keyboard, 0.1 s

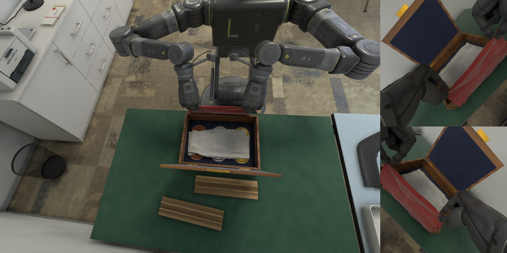R -57 684 420, 0 100 1, 15 1 -99, 0, tips 14 39 125, 16 53 126, 6 45 63, -10 43 56, -22 42 51. L 141 683 397, 1 100 1, 37 -1 93, 0, tips 11 -34 124, 17 -47 124, 7 -45 63, -10 -43 56, -22 -42 51. Base. Camera 835, -10 89 43, 99 11 0

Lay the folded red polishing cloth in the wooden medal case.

R> a2 f6 s16 L> a2 f6 s18
